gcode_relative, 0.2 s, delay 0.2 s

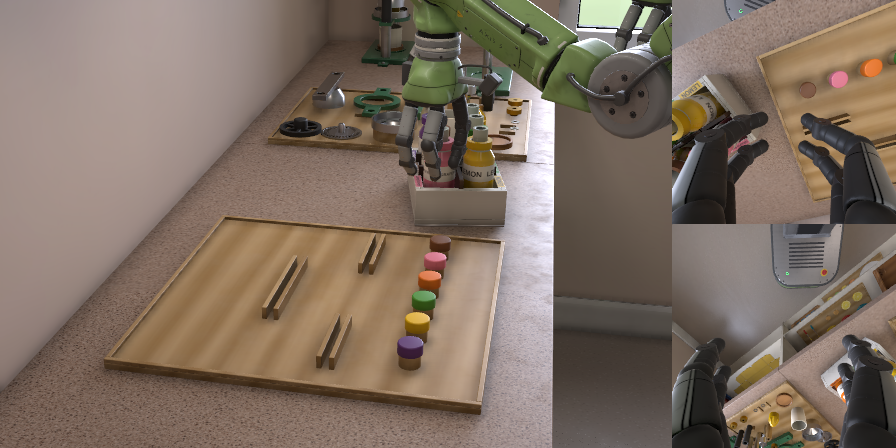R 356 -156 219, 0 0 -100, 0 100 0, 126, tips 18 -74 147, 18 74 147, -18 74 147, -18 -74 147. L 438 229 128, 0 -1 -100, -28 96 -1, 36, tips 18 26 146, 18 -26 146, -18 -26 147, -18 26 147. Base. Camera -438 1155 591, 70 -60 -40, -65 -76 0

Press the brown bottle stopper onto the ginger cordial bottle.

T2 G91 G1 X-6.5 Y6.0 Z-22.3 A-0.5 B-0.1 C-1.1 S36.2
